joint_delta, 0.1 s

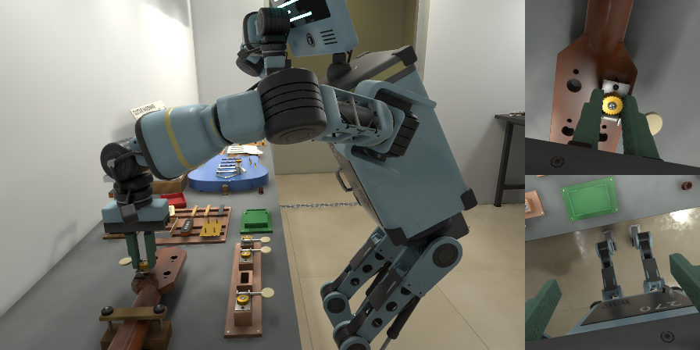R joints 148 9 -72 105 -54 102 -76, 299 16 339, 0 0 -100, 0 -100 0, 110. L joints -39 136 49 75 113 -72 -72, 594 389 78, 0 1 -100, 100 -4 0, 19. Torso joints 397. Base. Camera 376 1026 430, -3 -96 -28, -100 4 -4

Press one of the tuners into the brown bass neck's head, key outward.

L488500497502496514502481 B500500500
